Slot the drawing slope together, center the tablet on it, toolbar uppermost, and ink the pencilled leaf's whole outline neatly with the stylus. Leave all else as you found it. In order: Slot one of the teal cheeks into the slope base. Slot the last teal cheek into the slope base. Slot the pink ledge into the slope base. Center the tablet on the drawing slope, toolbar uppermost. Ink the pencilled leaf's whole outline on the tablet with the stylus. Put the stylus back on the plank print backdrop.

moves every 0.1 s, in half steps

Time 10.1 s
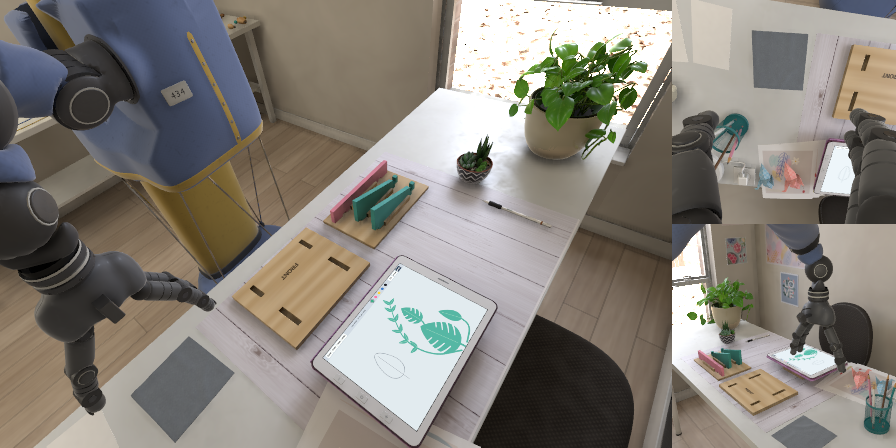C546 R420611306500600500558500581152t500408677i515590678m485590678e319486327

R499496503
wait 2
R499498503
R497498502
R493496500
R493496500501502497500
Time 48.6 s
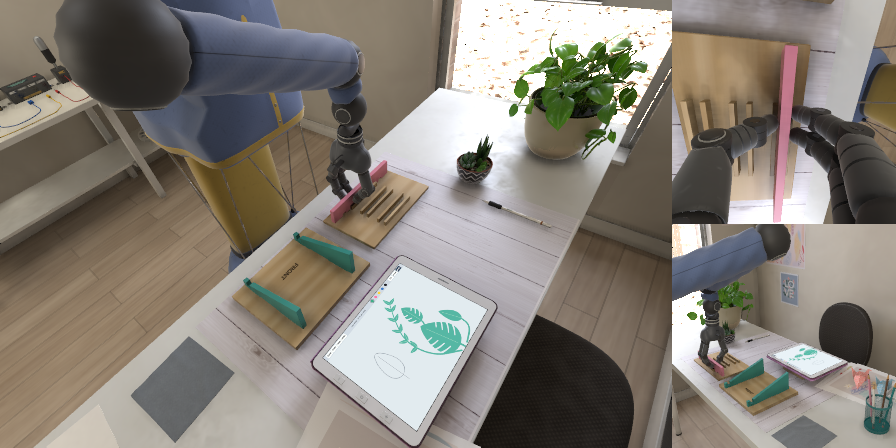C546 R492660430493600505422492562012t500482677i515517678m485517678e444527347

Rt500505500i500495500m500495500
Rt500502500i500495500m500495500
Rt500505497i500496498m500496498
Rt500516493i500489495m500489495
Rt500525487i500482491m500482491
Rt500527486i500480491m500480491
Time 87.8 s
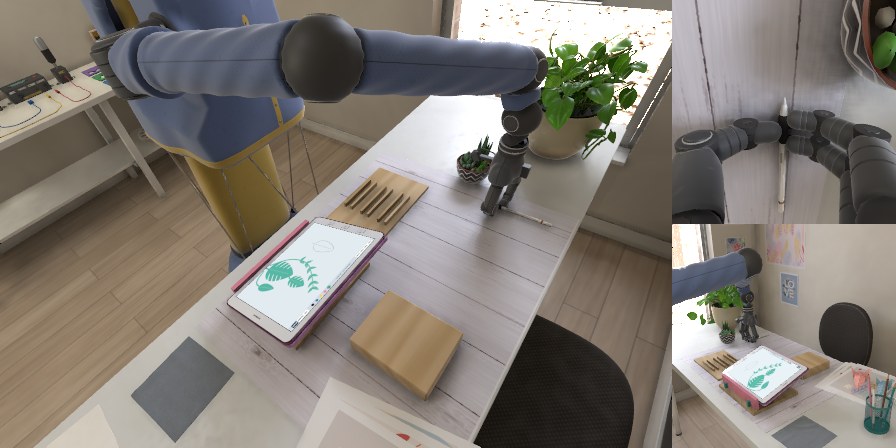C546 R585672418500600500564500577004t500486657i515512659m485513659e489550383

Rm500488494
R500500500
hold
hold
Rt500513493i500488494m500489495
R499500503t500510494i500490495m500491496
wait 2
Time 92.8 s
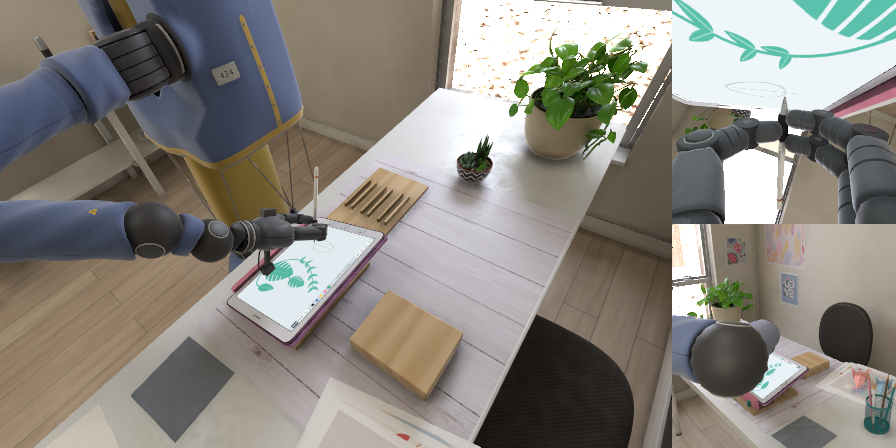C546 R471646390559557558420529553002t500486659i515511660m485512660e315564332

R502506503
R501502502
hold
hold
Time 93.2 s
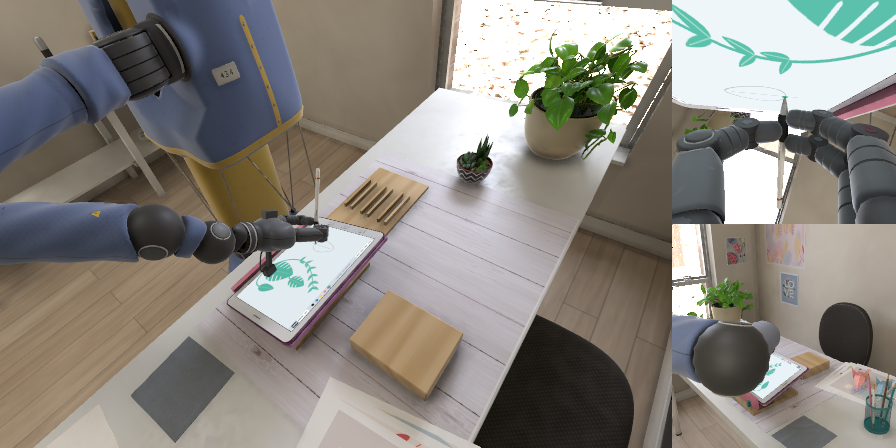C546 R471648390559557558420529553002t500486659i515511660m485512660e316564331

R498500501
R496500498
R493498492
R494498490
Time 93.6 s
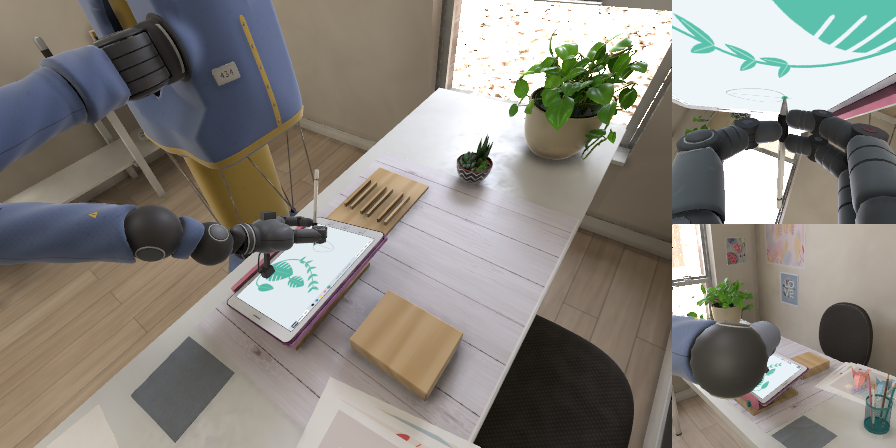C546 R470648389559557558420529553002t500486659i515511660m485512660e315564332

R496498489
R500496488
R503496489
R506496490
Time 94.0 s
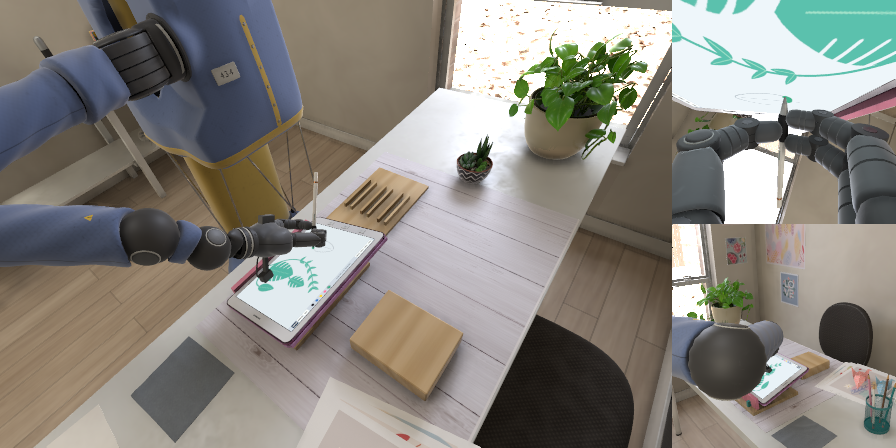C546 R470647386559557558420529553002t500486659i515511660m485512660e314564332

R506494490
R507494489
R510494490t500516489
R513494490
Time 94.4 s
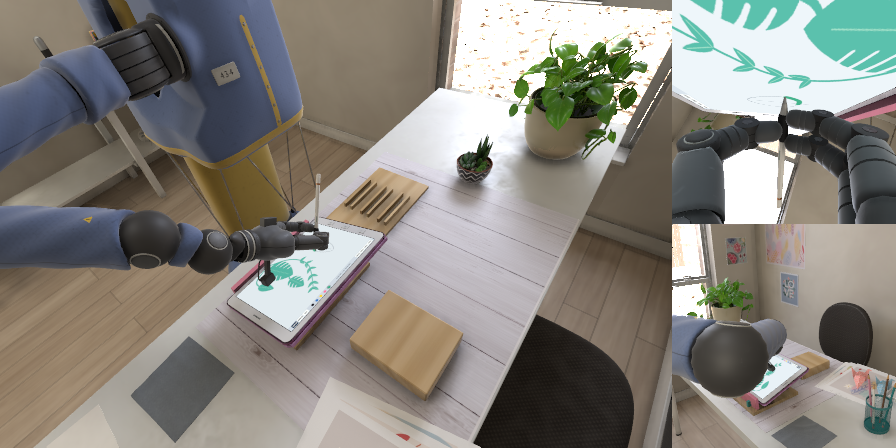C546 R472646383559557558420529553002t500486659i515511660m485512660e315564332

R514492492
R515492494
R518494495
R519492496
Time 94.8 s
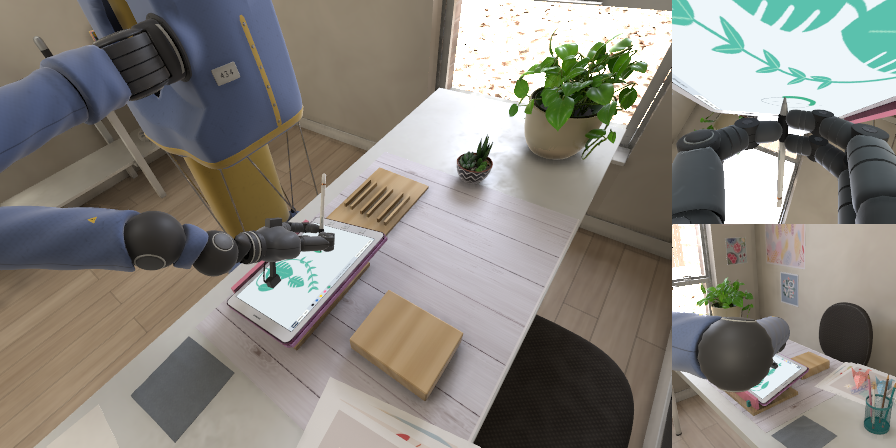C546 R475645381559557558420529553002t500486659i515511660m485512660e318563330

R519492496
R517494497
R516494500
R516494500
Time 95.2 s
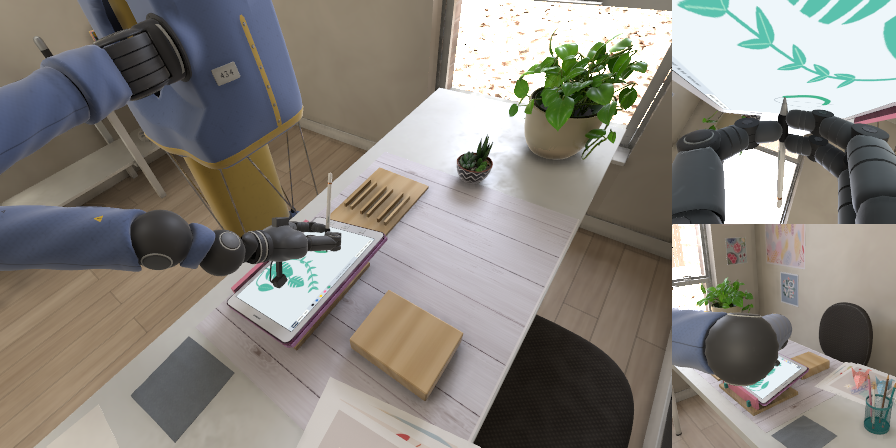C546 R479644380559557558420529553002t500486659i515511660m485512660e321562329

R515494503
R514494504
R512496505
R508498507
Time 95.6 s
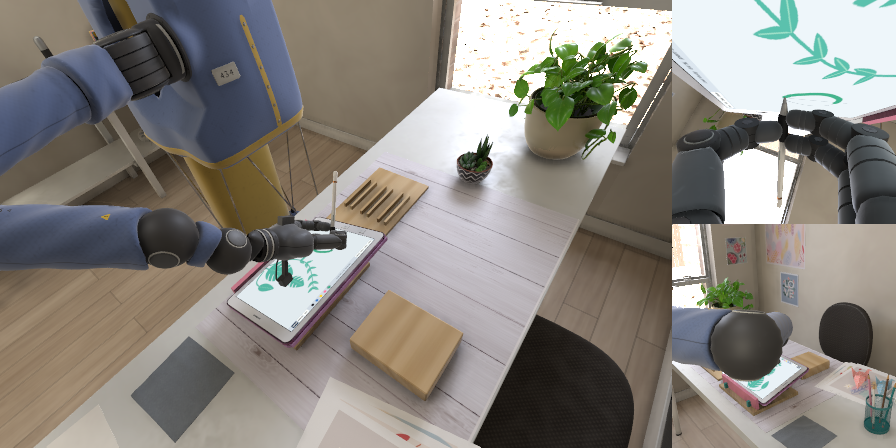C546 R482643381559557558420529553002t500486659i515511660m485512660e324562328

R505498509
R504498511
R503500512
R500500516
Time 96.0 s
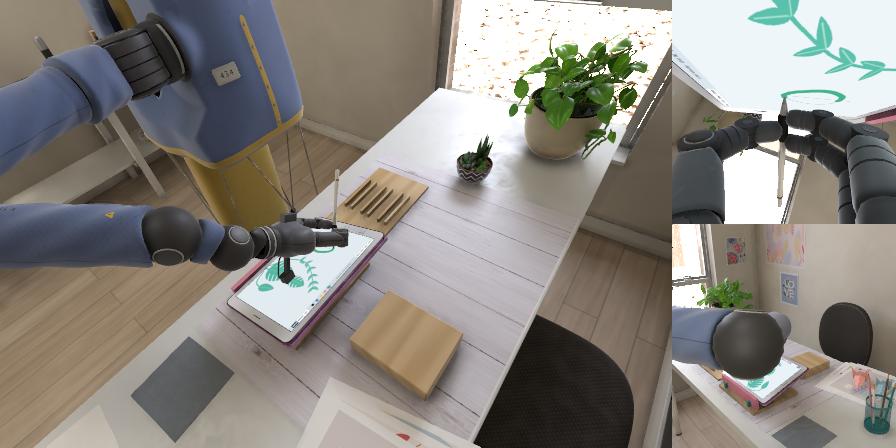C546 R482644382559557557420529553002t500486659i515511660m485512660e325562328

R497502518
R495502519
R494502517
R494504517
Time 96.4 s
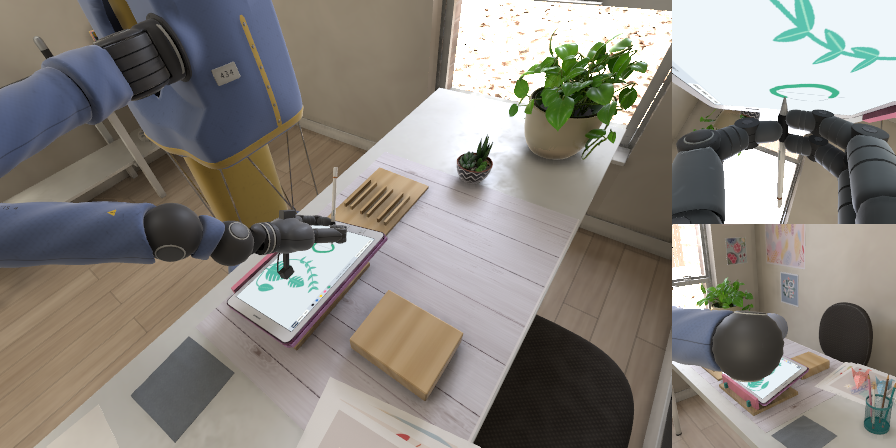C546 R482644385559557558420529553002t500486659i515511660m485512660e325562328

R492504518
R489504518
R488506516
R488504516
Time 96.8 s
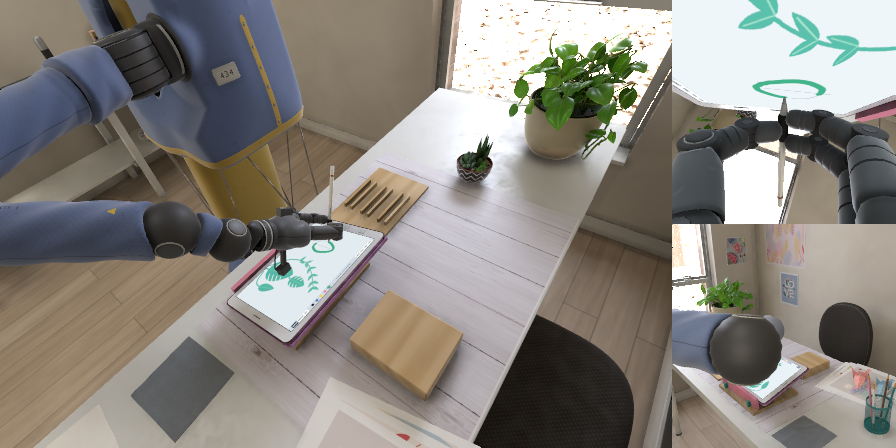C546 R479645388559557557420529553002t500486659i515511660m485512660e323563328

R488504516
R487504514
R488504511
R487504510
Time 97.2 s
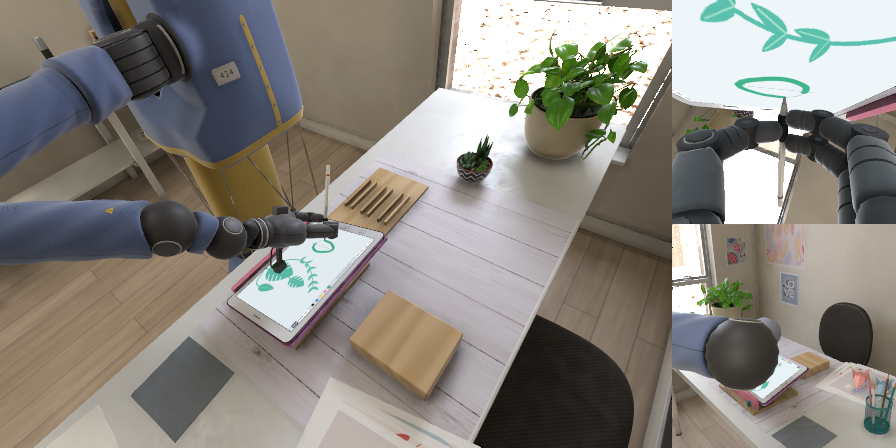C546 R477647391559557557420529553002t500486659i515511660m485512660e321564329

R486504508
R484502505
R485502502
R487502501
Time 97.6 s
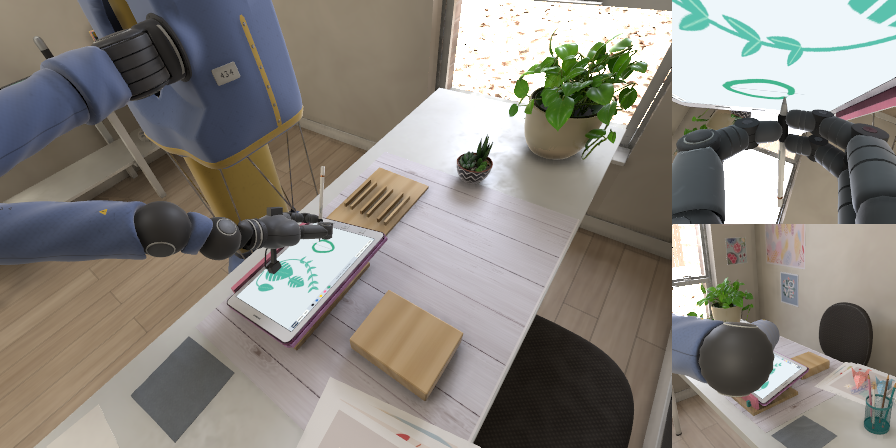C546 R473647391559557557420529553002t500486659i515511660m485512660e318565330

R488502500
R492500498i500487494m500487492
R492500493
R491498492
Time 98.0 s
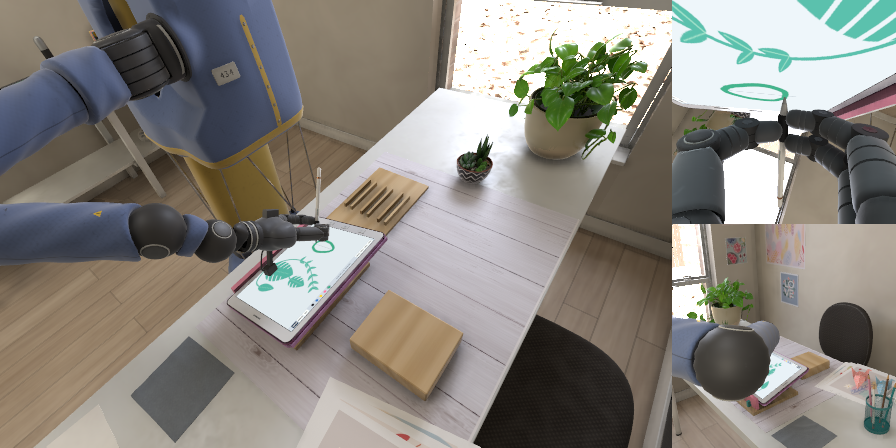C546 R471648390559557558420529553002t500486659i515511660m485512660e316566331

R492498491
R497498495
R499498498
hold
hold
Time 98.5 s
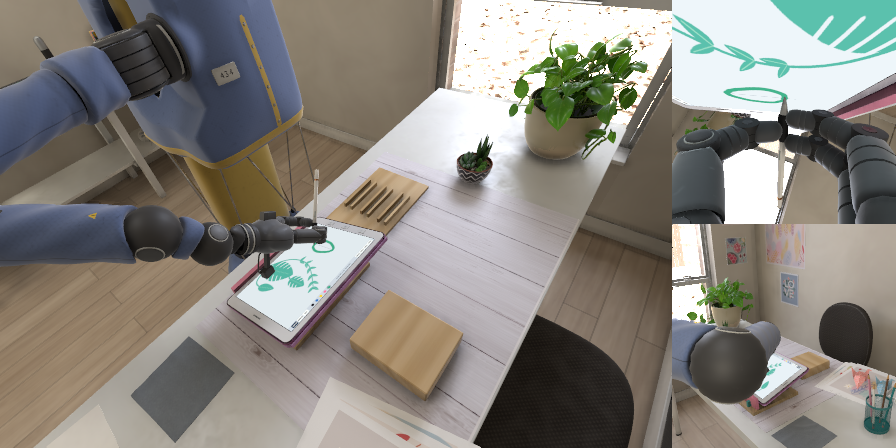C546 R470648389559557558420529553002t500486659i515511660m485512660e314566332

R510476506
R527458507499504503500
R561454518501520513500
R590464529504534523500
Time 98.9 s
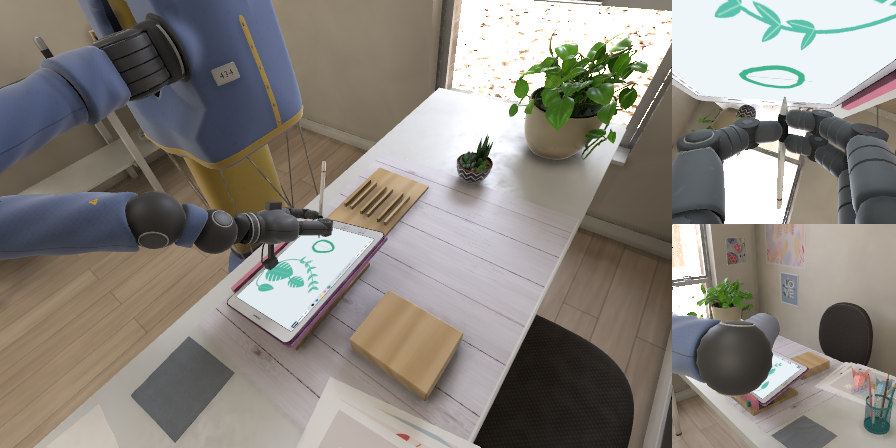C546 R474643389560558556421528555002t500486659i515511660m485512660e319564330

R602476534503542526500e614482462
R600488530503542526500e625492465
R593494530503542526500
R589496527502540524500
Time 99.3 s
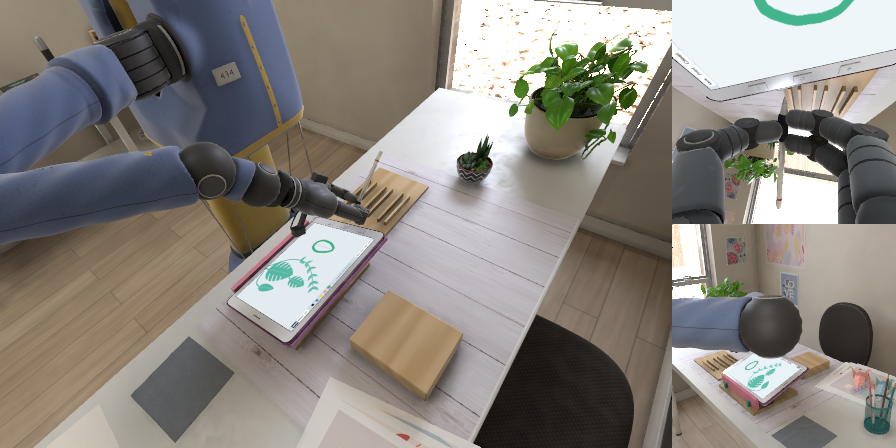C546 R498639396561569538440509579002t500486659i515511660m485512660e347559322

R587498526502538524500
R585500527502536524500
R585504527501536522500e659450508
R585506527501536522500e657452516
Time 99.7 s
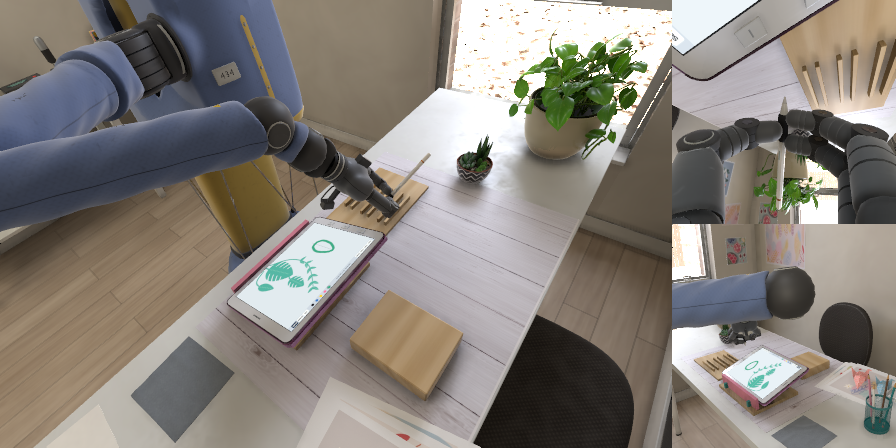C546 R514640400557578526459500591002t500486659i515511660m485512660e380550321

R584508526501536522500e656458526
R583512524502536524500e654462536
R583514524502536524500
R583516524501538525500
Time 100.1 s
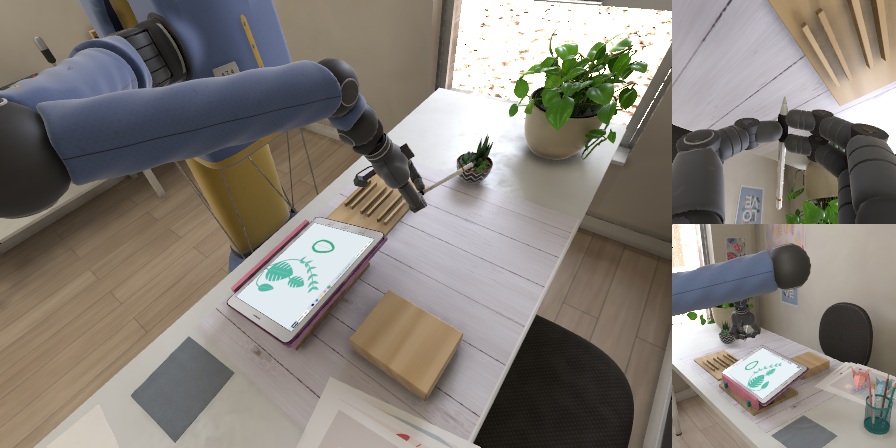C546 R534643405547588513488492599002t500486659i515511660m485512660e413541328

R586520525501538525500
R589524527502540527500
R589528527502540527500e644496579
R592532528502542527500e638504584
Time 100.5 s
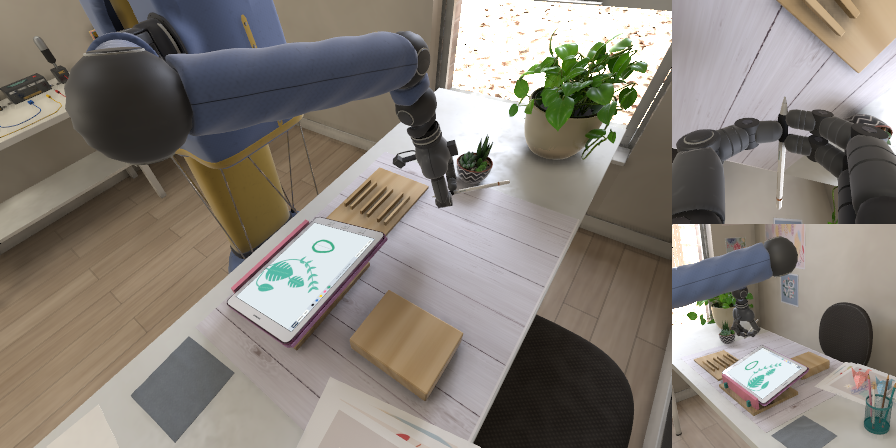C546 R552649410531595503519491598002t500486659i515511660m485512660e444539343

R596534526502542527500e636518592
R596536526502542527500e630528598
R593536525502542527500e625536606
R586536525502540524500e613532608
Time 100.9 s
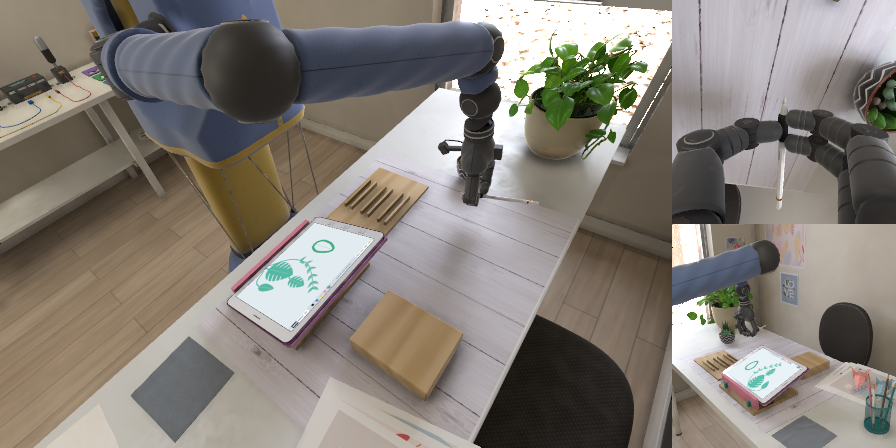C546 R572657415511599499549495587002t500486659i515511660m485512660e472543364

R569536520501530518500e590514601
R551532512500520512500e564508579
R532526507499510505500
R519522505498504501500
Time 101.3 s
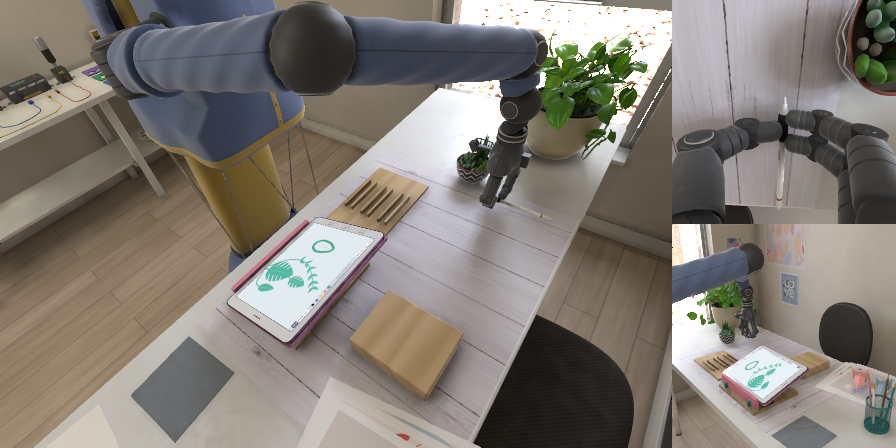C546 R583664417500600499563501577002t500486659i515511660m485512660e486546381

R511524503500502500500
R508524502
R505524501499500498500
R502520503
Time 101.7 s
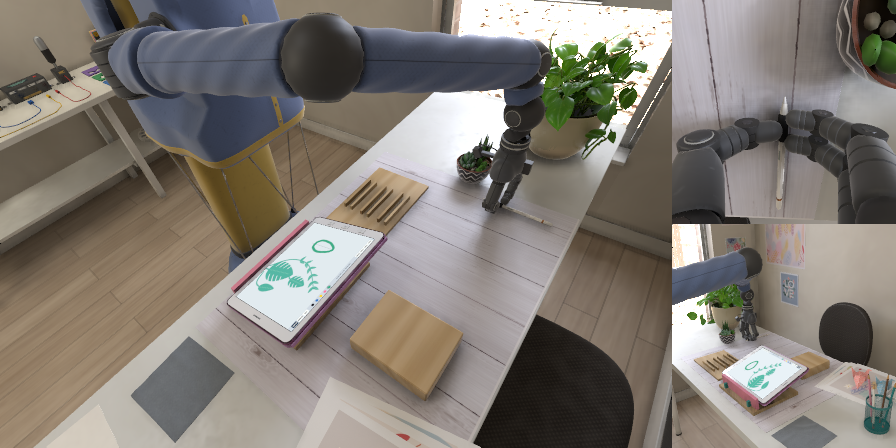C546 R586670418500600499564501577002t500486659i515511660m485512660e489550383

hold
hold
hold
Rt500511493i500491496m500491495
Rt500503498i500498499m500498499
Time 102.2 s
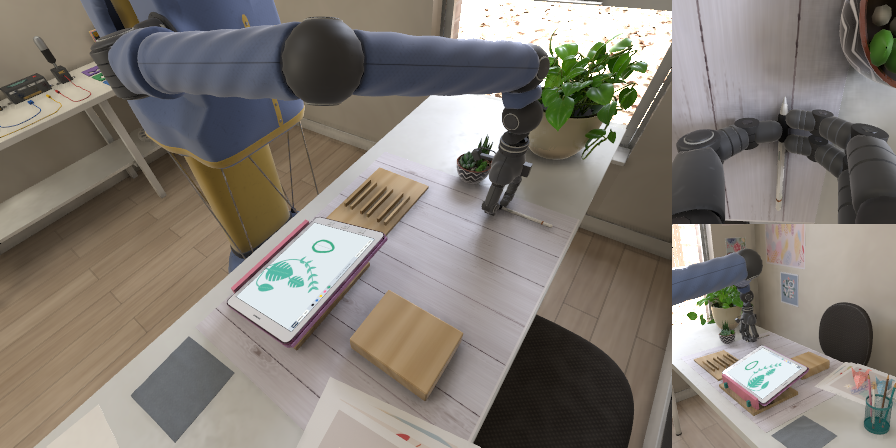C546 R586671418500600499564501577002t500486659i515511660m485512660e489551383

Rt500499500i500501500m500501500
Rt500497500i500502500m500502500
Rt500496500i500503500m500504500
Rt500495500i500506500m500506500
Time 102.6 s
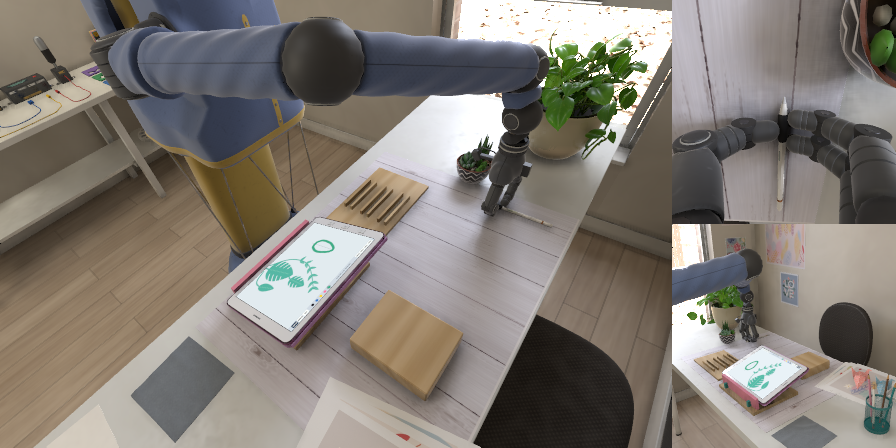C546 R586671418500600499564501577009t500482659i515514660m485515660e489551383

Rt500486501i500515500m500514500
Ri500514500m500513500
hold
Rt500496501
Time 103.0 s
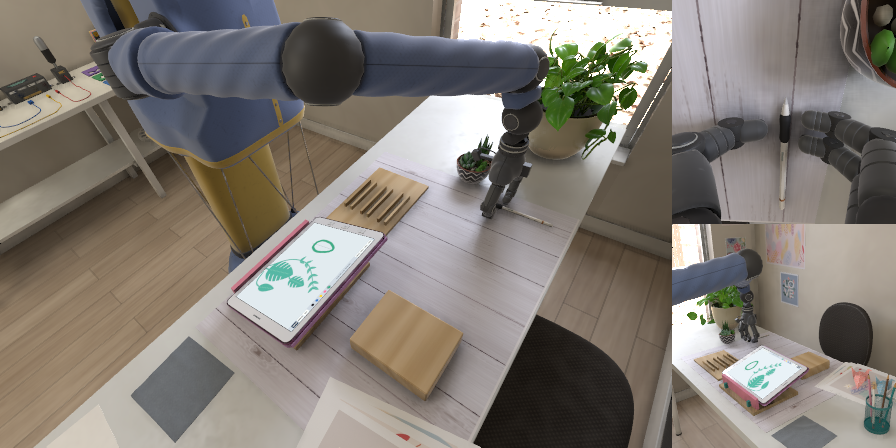C546 R586671418500600499564501577034t500470659i515528660m485527660e489551383

Rt500499499i500501500
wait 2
Rt500501500
R499496503
hold
R500492500
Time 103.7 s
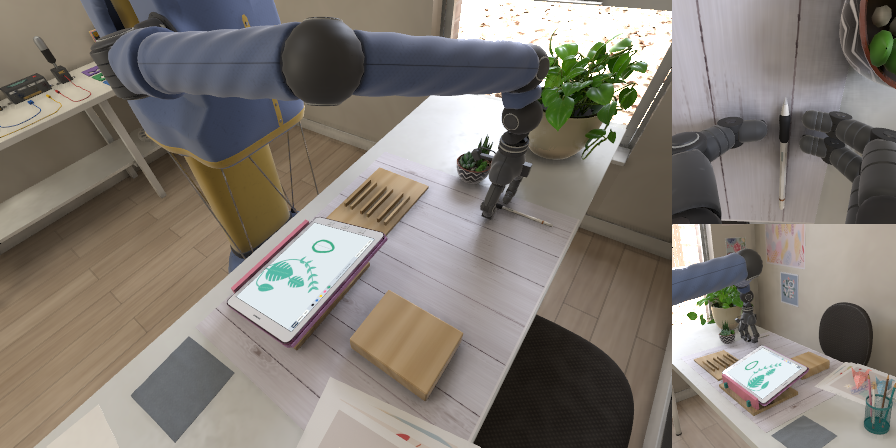C546 R586671418500600499564501577036t500470659i515529660m485529660e489551383

R500488500
R499482503
R499478503
R498470501
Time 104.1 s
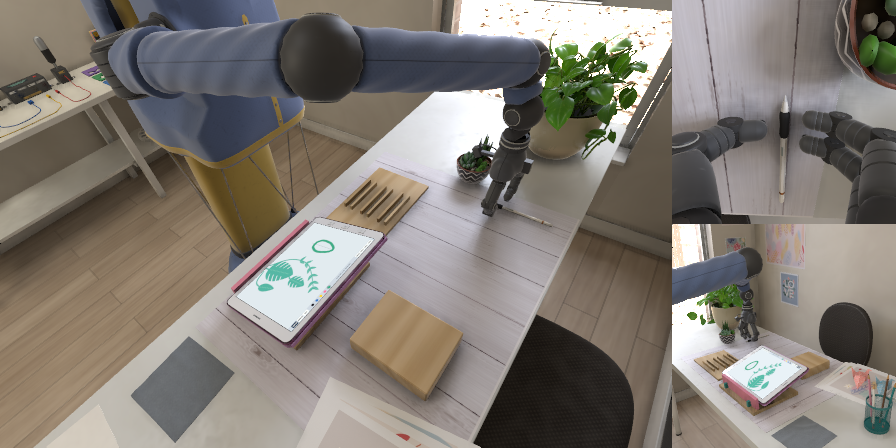C546 R586668418500600499564501577036t500470659i515529660m485529660e488549383

R500452500e500460512
R498432504e497432518
R490418510e491430512
R482416517e485444502
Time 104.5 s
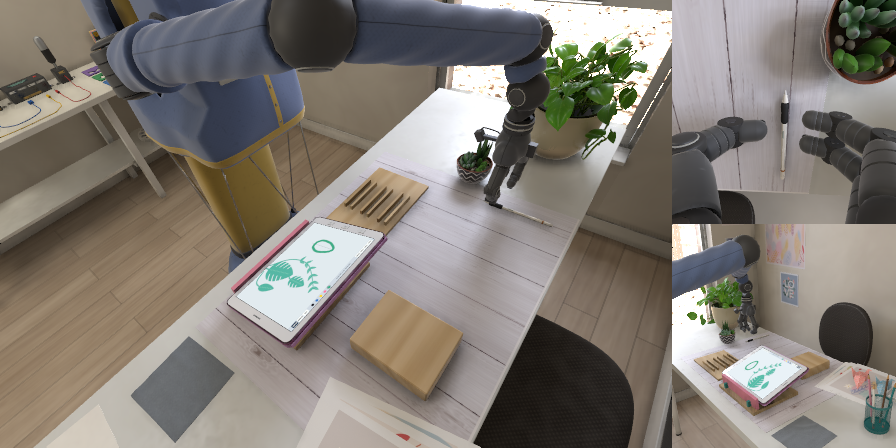C546 R585655419500600499564501577036t500470659i515529660m485529660e486537384

R475424521e483444503
R472438523e483436510
R477454520e487450510
R483470514
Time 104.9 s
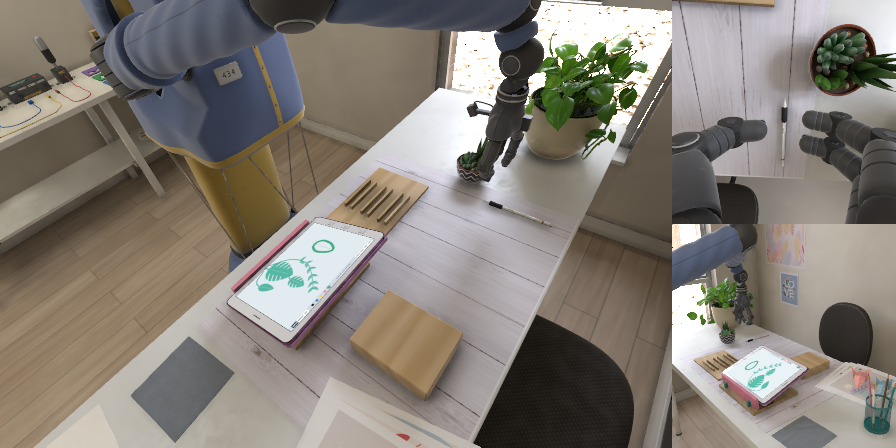C546 R580643422501600499564501577036t500470659i515529660m485529660e482524385

hold
hold
hold
hold
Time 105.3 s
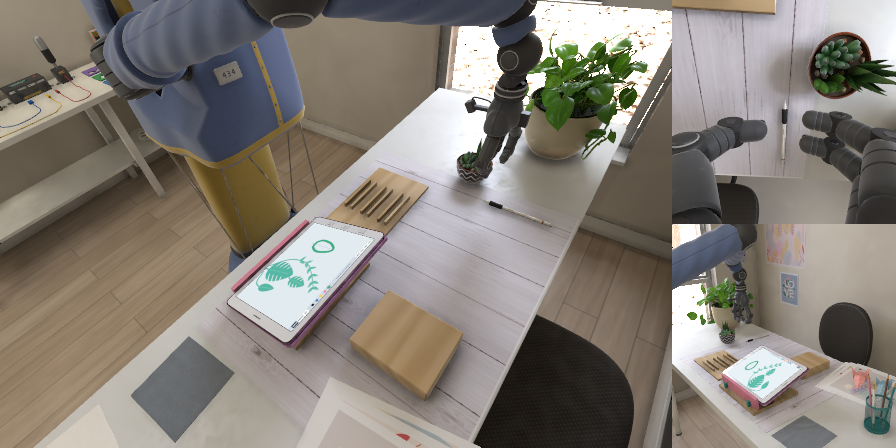C546 R579641423500600499564501577036t500470659i515529660m485529660e481523385

hold
hold
R498498504
hold
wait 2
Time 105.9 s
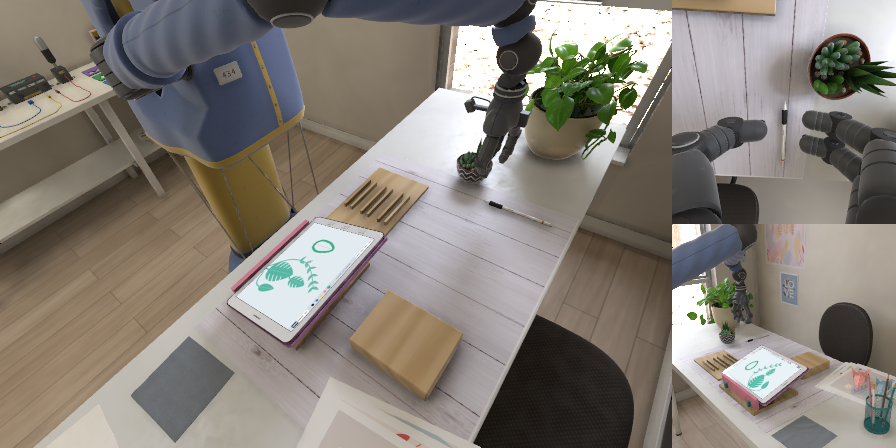C546 R578641423500600499564501577036t500470659i515529660m485529660e481523384

hold
hold
hold
hold
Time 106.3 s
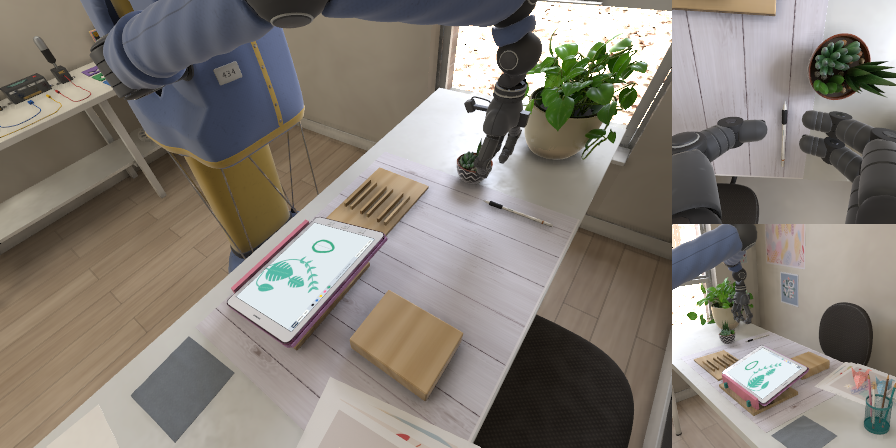C546 R578641423500600499564501577036t500470659i515529660m485529660e481523384

hold
hold
hold
hold
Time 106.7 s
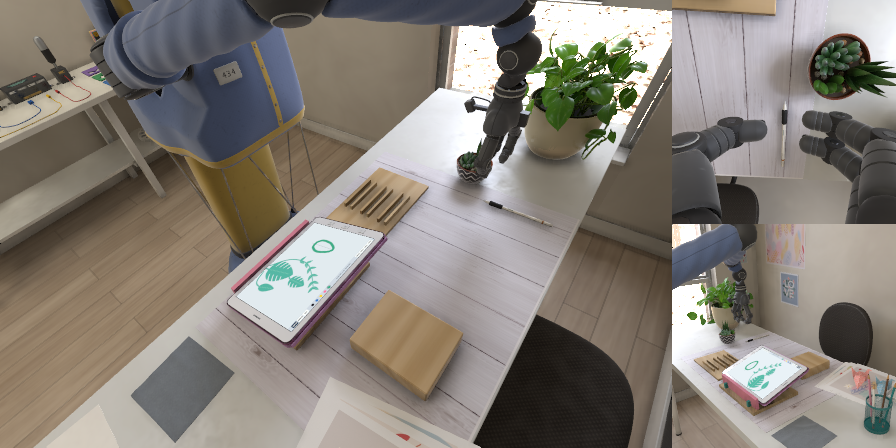C546 R578641423500600499564501577036t500470659i515529660m485529660e481523384

done
